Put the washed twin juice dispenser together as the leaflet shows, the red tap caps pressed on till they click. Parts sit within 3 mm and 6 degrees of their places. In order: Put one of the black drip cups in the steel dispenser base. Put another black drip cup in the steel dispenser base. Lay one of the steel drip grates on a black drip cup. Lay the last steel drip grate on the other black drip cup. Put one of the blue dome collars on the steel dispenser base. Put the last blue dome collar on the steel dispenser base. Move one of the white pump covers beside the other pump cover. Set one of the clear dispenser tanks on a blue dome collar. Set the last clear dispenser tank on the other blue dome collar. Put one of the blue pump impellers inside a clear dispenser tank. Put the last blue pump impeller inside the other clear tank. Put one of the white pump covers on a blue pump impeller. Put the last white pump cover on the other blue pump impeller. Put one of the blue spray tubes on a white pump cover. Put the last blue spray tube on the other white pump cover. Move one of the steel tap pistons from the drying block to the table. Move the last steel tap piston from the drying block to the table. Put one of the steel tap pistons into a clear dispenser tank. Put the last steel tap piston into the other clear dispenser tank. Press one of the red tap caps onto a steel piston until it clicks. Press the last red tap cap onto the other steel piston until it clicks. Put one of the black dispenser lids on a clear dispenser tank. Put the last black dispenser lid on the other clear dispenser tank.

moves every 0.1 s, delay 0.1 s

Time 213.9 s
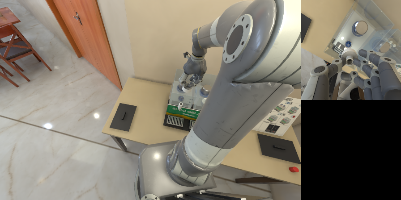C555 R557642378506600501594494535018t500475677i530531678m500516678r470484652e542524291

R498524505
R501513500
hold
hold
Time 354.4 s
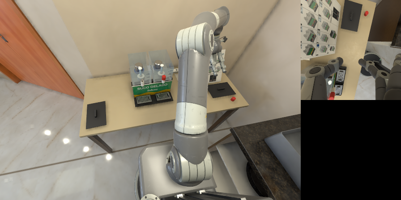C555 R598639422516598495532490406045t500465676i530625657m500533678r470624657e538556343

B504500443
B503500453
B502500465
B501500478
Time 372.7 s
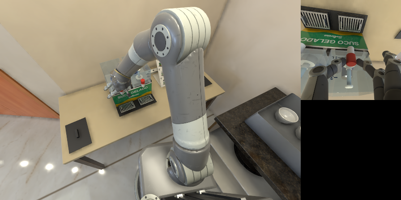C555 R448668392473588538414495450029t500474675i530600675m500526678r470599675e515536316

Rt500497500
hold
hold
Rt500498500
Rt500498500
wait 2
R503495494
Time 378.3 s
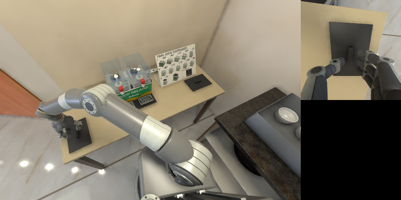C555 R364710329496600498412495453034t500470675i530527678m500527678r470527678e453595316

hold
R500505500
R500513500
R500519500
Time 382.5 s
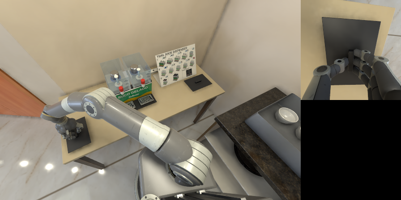C555 R364715329495600498412495453010t500482675i530516678m500516677r470516678e453596316

R506451504
R510450507
R513450510
R516451512
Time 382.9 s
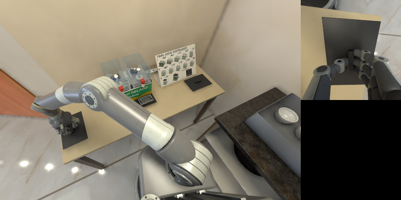C555 R367693332495600498412495453010t500482675i530516678m500516677r470516678e460580317

R519453514
R521455516500501499500
R523457518
R525459519
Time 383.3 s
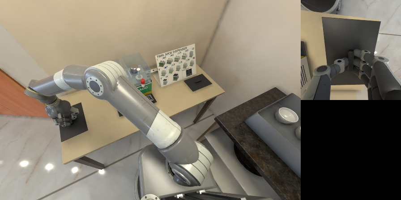C555 R376673338495600498412495454010t500482675i530516678m500516677r470516678e470566318

R528461521
R530463523
R531465525500501500500e528479506
R532467525
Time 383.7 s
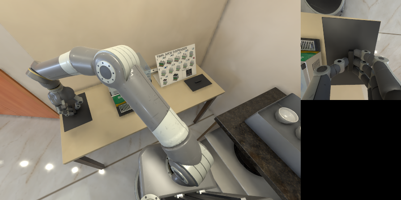C555 R388656348495600498411495454010t500482675i530516678m500516677r470516678e483555320

R534470526499501499500
R535472526
R535474527
R537476528500501499500
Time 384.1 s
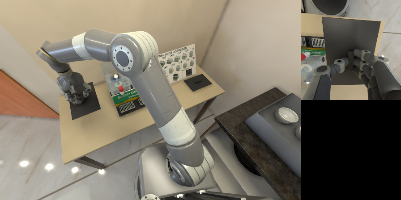C555 R403643360495600498411495455010t500482675i530516678m500516677r470516678e495547321

R538478529t500522490
R538481530500501500500
R539485530
R540488530
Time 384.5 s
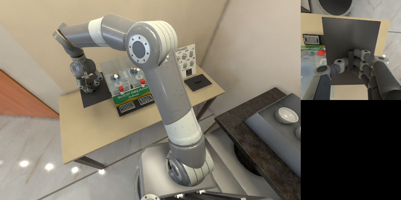C555 R420634373495600498410494456010t500482675i530516678m500516677r470516678e505542321

R539495530500501499500
R536502528
R525509520
R514513510
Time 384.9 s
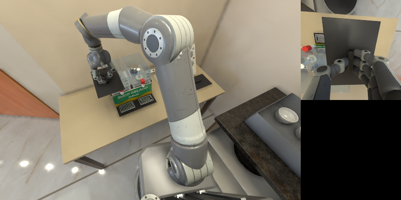C555 R437633385495600498410495457010t500482675i530516678m500516677r470516678e512542323

R505509503
hold
R500499500
hold
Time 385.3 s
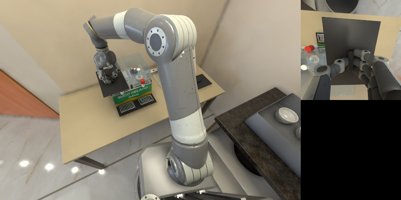C555 R439636387496600498410495457010t500482675i530516678m500516677r470516678e512542324

B501500500
B509500500
B523500500
B538500499
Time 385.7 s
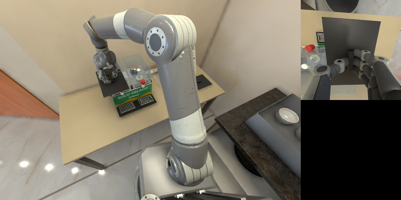C555 R439635388496600498410495457010t500482675i530516678m500516677r470516678e512542325

B548500499
B552500499
B550500499
R500499499 B543500499
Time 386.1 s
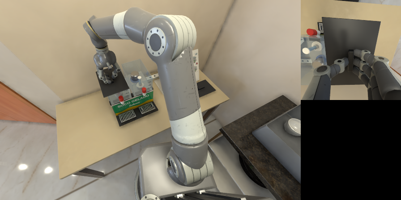C555 R439636387496600498410495457010t500482675i530516678m500516677r470516678e512542323

B531500500
B515500500
hold
hold
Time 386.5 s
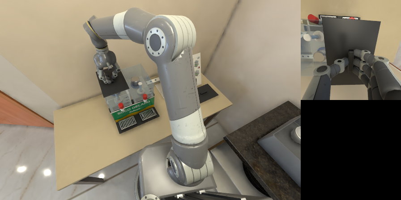C555 R439636387496600497410495457010t500482675i530516678m500516677r470516678e512542324

hold
Rt500521490i500486495r500486494
hold
hold
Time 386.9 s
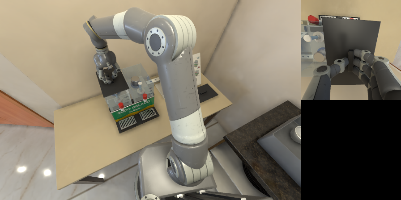C555 R439636387496600498410495457010t500482675i530515678m500516677r470515678e512542324

R500506499500500502500
R499514499500499504500
R499514499500499504500
R500510499500500503500
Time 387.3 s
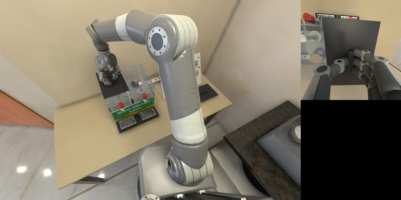C555 R438641387492600498410491456010t500482675i530515678m500516677r470515678e513542325

R502506499
R503504498
R502503499500500498500
R500503499500500497500
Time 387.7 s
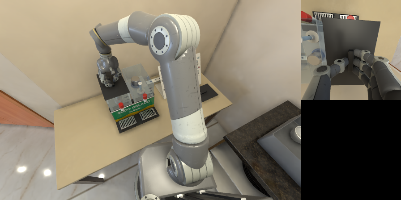C555 R439643386491600498410491456010t500482675i530515678m500516677r470515678e514542325

R498504500500500498500
R499503501500500498500
hold
R500500500
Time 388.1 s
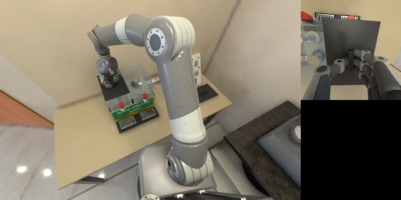C555 R439645387494600498410494456010t500482675i530515678m500516677r470515678e512544326

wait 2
Rt500516493i500490496m500492497r500489496
Rt500506498i500496499m500497499r500496499
Rt500499500i500501500m500501500r500501500
Rt500498500i500502500m500502500r500502500
Rt500497500i500503500m500503500r500503500
Rt500497500i500504500m500504500r500504500
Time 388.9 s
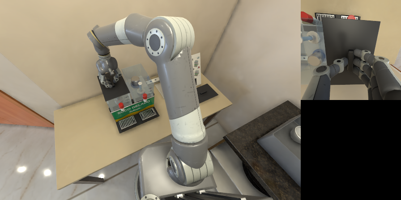C555 R438645387494600498410494456015t500479676i530517678m500518678r470517678e512544326

Rt500492500i500509500m500508500r500508500
hold
Rm500505500r500505500
hold
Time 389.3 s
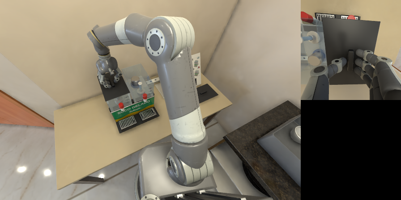C555 R438645387494600498410494456029t500473676i530525678m500525678r470525678e512544326

hold
Rr500501500
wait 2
R503490500500501500500t500498500i500502500m500502500r500502500
R508480501500502500500
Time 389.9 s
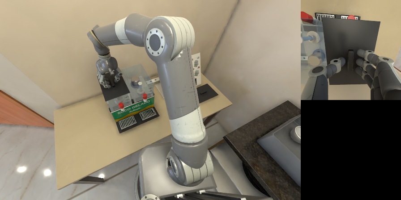C555 R439643386494600497410494457032t500471676i530527678m500526678r470527678e512543325

R522475504500505500500m500502500
R536477507500508500500
R546483510500511500500
R550490511500512500500
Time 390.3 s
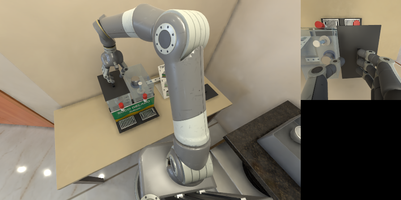C555 R453634390494600499405494468036t500469676i530528678m500528678r470528678e520537319

R551496511499512499500
R551500511499513499500
R551503511500513500500
R552504511500513500500
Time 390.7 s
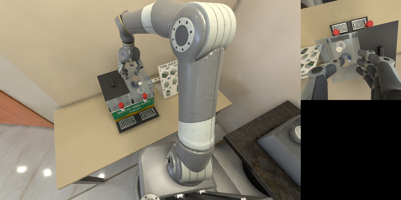C555 R476633395494600500401494487036t500469676i530528678m500528678r470528678e528533314

R551505511500512499500
R551507511500512499500
R550509511500512500500
R551509511500512500500
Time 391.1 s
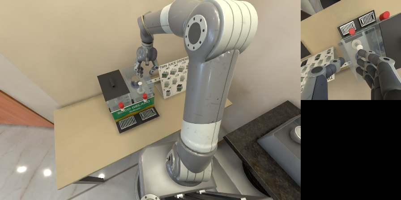C555 R499637400494600501400494506036t500469676i530528678m500528678r470528678e534532312

R550510511500512499500
R550512511499513499500
R550513511500513499500
R550513511500512500500
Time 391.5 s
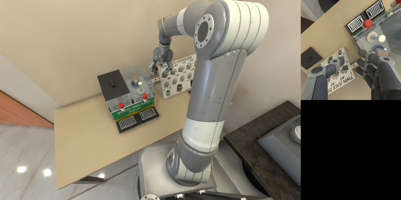C555 R522642405495600501404494526036t500469676i530528678m500528678r470528678e540533314

R549514510500512500500
R549515511500512499500
R549516511500512499500
R548516510501512500500
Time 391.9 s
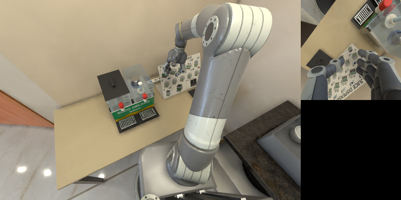C555 R544648410495600502410495543036t500469676i530528678m500528678r470528678e546537319

R548517510501511500500
R548519510500511499500
R547520510500512499500
R547521510500512500500
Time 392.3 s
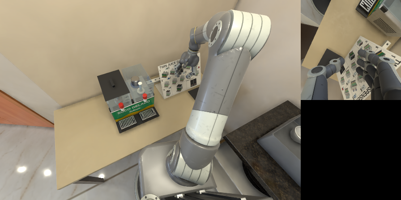C555 R565657414496600503420495559036t500469676i530528678m500528678r470528678e554543326

R547521510501511500500
R547523510501511499500
R545525510500511499500
R543526510500511499500
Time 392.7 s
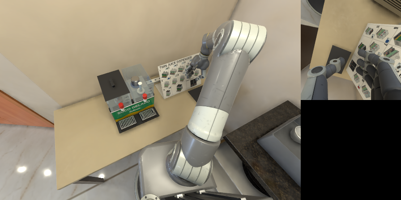C555 R586667419496600503431495572036t500469676i530528678m500528678r470528678e562552334

R543528510501511500500
R543529509501510500500
R541531508501510499500
R538534509501509499500
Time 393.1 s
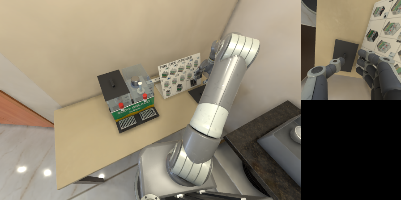C555 R605681423497600503444495583036t500469676i530528678m500528678r470528678e571566341

R535537508501508499500
R531540507501508500500
R526543506501507500500
R519543504501505499500
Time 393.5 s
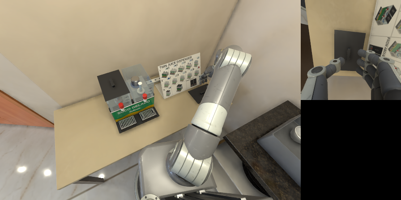C555 R619699426497600504454495589036t500469676i530528678m500528678r470528678e579584347

R510535503
R504525502
R501512501
R500503500500500500500
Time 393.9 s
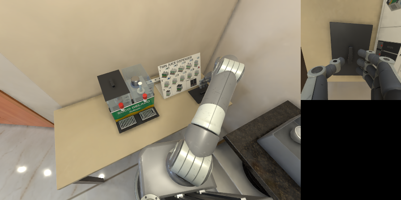C555 R623710427498600504456495590036t500469676i530528678m500528678r470528678e582593349

hold
hold
R499500500
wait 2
R499500499
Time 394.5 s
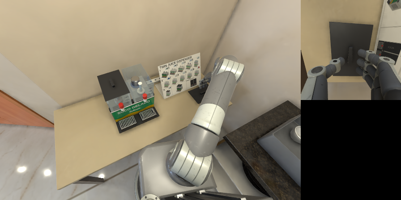C555 R622710427498600504456495590036t500469676i530528678m500528678r470528678e582593349

hold
hold
hold
R501509501
R501517502
